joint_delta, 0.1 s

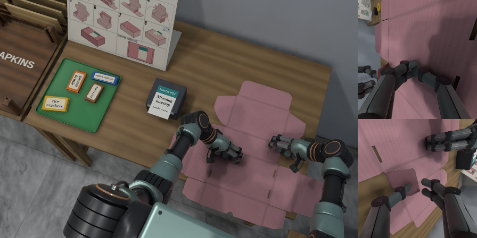R joints 22 -3 53 39 -73 -93, 531 -63 63, 8 64 -77, 10 76 64, 21, tips 0 -22 147, 12 16 146, -12 16 146. L joints 15 -3 51 43 -74 -97, 448 51 10, -3 -69 -72, -14 72 -68, 0, tips 0 -4 141, 12 -6 146, -12 -9 145. Torso joints 865. Base. Camera 59 91 1279, 33 15 -93, 41 -91 0

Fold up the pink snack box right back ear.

R508536508532471495497t500504499i500500500m500500500 L523497442493524491500t500506503i500504499m500507500 T499 B500500500
